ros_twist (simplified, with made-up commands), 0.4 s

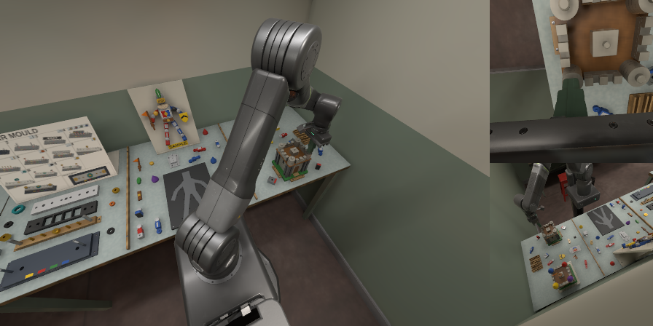R 290 -519 166, 1 -1 -100, 100 -1 1, 0. Base. Camera -100 -31 743, 58 -25 -77, -39 -92 0

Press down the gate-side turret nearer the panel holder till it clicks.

twist: {linear: {x: 0.011, y: 0.014, z: 0.108}, angular: {x: 0.01, y: 0.00, z: 0.04}}
gripper: {position: 0.000}
cmd_vel: {linear: {x: 0.000, y: 0.000}, angular: {z: 0.000}}
